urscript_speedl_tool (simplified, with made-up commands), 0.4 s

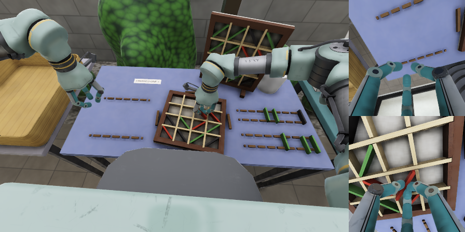R 126 557 382, -2 100 -2, 83 2 56, 1, tips 0 -13 145, 4 4 145, -5 4 145. L -299 423 340, 0 100 0, 99 0 14, 21, tips 0 18 147, 17 -9 147, -16 -9 147. Base. Camera 598, 0 84 54, 100 0 0

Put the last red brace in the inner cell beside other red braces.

right: speedl(in_tool([0.000, -0.001, -0.033, -0.01, 0.13, 0.00]), a=5)
right: rq_move(205)
right: set_thumb([0.000, 0.000, 0.000])
right: set_index([0.000, 0.000, 0.000])
right: set_middle([0.000, 0.000, 0.000])
left: speedl(in_tool([0.001, 0.000, 0.000, 0.00, 0.00, 0.00]), a=5)
left: rq_move(218)
left: set_thumb([0.000, 0.000, 0.000])
left: set_index([0.000, 0.000, 0.000])
left: set_middle([0.000, 0.000, 0.000])
set_base([0.000, 0.000, 0.000])
